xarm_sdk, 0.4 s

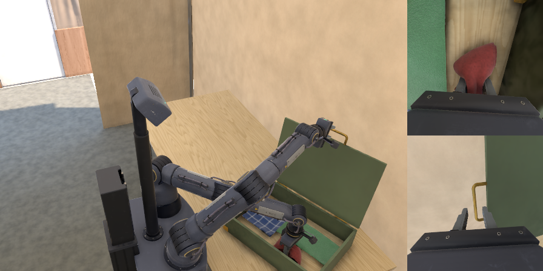R 736 -71 511, 83 37 -41, -38 -17 -91, 34. L 511 -237 30, -7 -3 -100, -91 -41 8, 29. Base. Camera -186 -1040 1387, 28 76 -59, 94 -35 0
right.set_servo_cartesian([735.8, -71.5, 510.5, -114.2, 0.0, -66.1])
right.set_gripper_position(260)
left.set_servo_cartesian([511.3, -237.5, 30.1, 175.6, 0.2, -66.0])
left.set_gripper_position(226)
base.move(0.0, 0.0, 0.0)

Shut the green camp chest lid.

right.set_servo_cartesian([736.0, -71.5, 510.6, -114.2, -0.1, -66.1])
left.set_servo_cartesian([511.5, -237.8, 32.7, 175.5, 0.3, -66.0])
left.set_gripper_position(573)
base.move(0.0, -0.1, 0.0)
